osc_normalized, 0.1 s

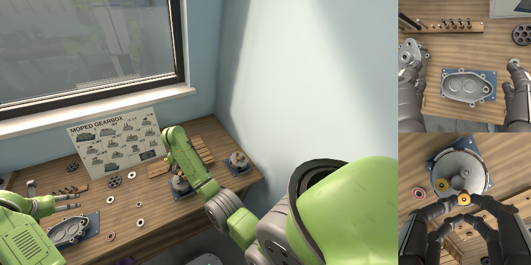R 512 -109 97, 0 -1 -100, 46 89 -1, 15, tips 18 -16 146, 18 15 146, -18 5 147, -18 -7 146. L 512 393 165, 40 14 -91, 3 -99 -15, 126, tips 18 74 147, 18 -74 147, -18 -74 147, -18 74 147. Base. Camera 107 -32 784, 63 -28 -72, -41 -91 0

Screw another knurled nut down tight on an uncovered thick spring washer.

[0.000, 0.000, 0.000, 0.000, 0.000, 0.000, 0.73, -0.002, -0.013, 0.003, 0.000, 0.011, 0.004, 0.000, 0.012, 0.004, 0.000, -0.011, 0.004, 0.000, 0.000, 0.000, 0.000, 0.000, 0.000, -1.00, 0.000, 0.000, 0.000, 0.000, 0.000, 0.000, 0.000, 0.000, 0.000, 0.000, 0.000, 0.000, 0.000, 0.000, 0.000]
